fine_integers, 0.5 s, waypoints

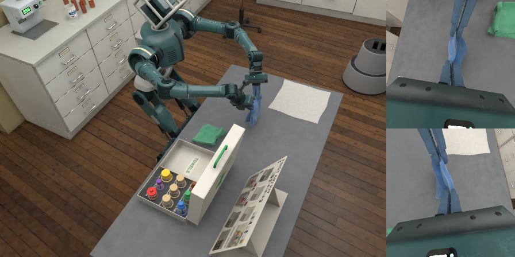R 647 -153 156, 31 49 -81, 94 -2 34, 4. L 644 -67 158, 29 -53 -79, -94 0 -35, 5. Base. Camera 1055 -1300 1343, -38 56 -74, 87 49 -8
64687,-15315,15622,-19683,-21144,-9098,373,64376,-6723,15755,19014,-21163,9404,478,0,0,0

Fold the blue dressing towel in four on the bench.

60724,-15262,13367,-19632,-21489,-9797,47,60443,-6666,13540,18998,-21501,10100,669,-3,-18,-1
